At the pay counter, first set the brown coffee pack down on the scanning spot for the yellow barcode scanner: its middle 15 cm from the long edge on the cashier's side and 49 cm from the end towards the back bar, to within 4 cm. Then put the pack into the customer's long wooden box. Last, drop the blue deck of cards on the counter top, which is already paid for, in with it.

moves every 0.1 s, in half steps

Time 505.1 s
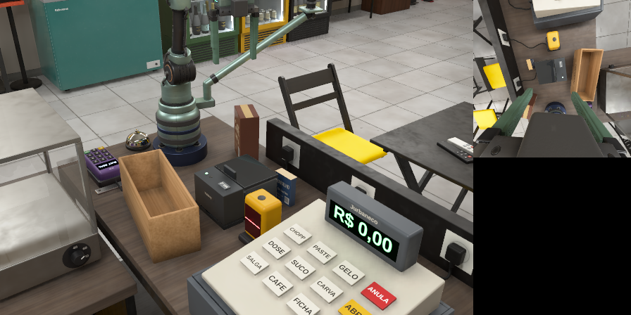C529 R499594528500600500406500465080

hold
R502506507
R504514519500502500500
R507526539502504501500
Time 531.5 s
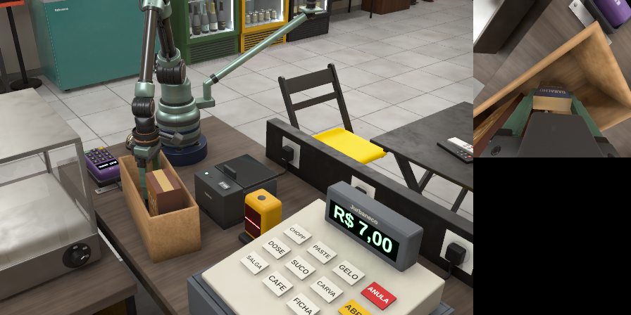C529 R443684529500600500528500596062

hold
hold
hold
hold
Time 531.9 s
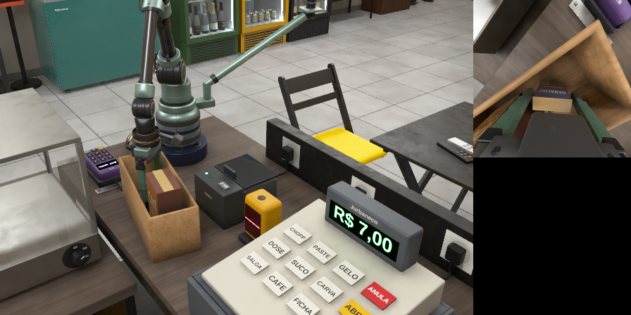C529 R443684529500600500528500596079

hold
R500492500
R500476500
R500454500
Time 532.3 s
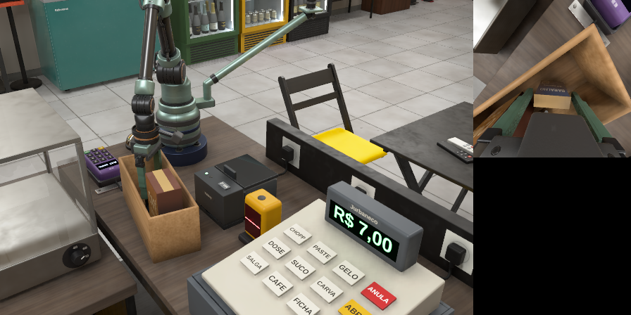C529 R443681529500600500528500596079

R500432500
R500414500
R500400500
R501390503
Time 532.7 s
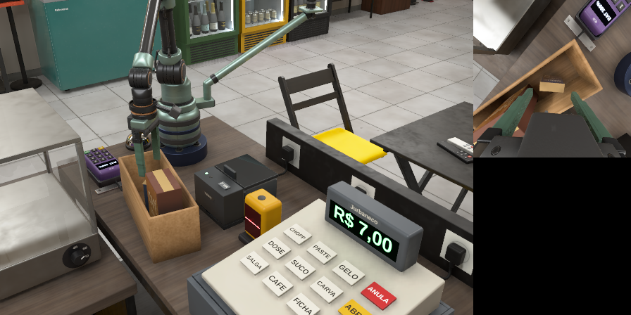C529 R443663529500600500528500596079

R501388503
R499394502
R500406500
R500426500
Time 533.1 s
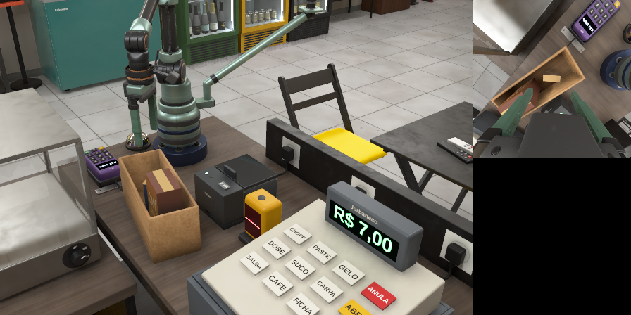C529 R443644529500600500528500596079

R500448500
R500470500
hold
R500498500
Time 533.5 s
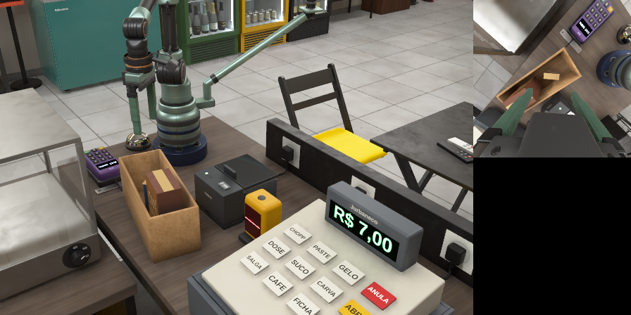C529 R443636529500600500528500596079

hold
hold
hold
hold
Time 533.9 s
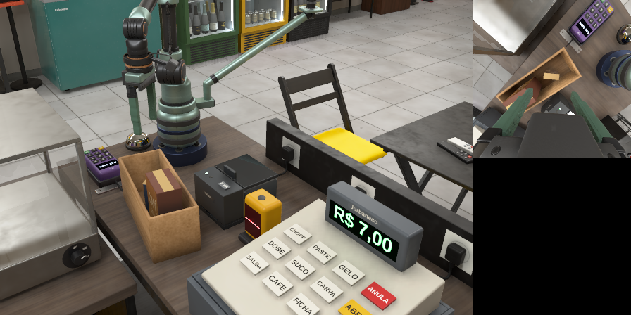C529 R443636529500600500528500596079

hold
hold
hold
hold
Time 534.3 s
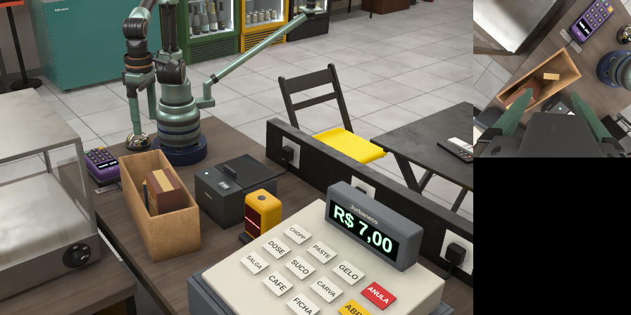C529 R443636529500600500528500596079

hold
hold
hold
hold
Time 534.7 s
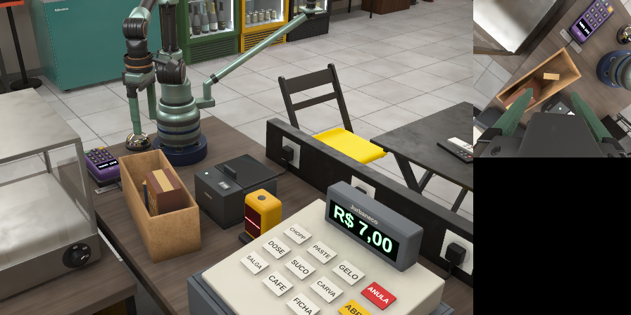C529 R443636529500600500528500596079

hold
hold
hold
hold
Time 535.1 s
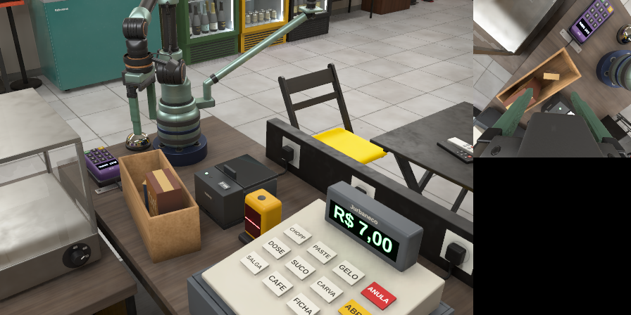C529 R443636529500600500528500596079

done
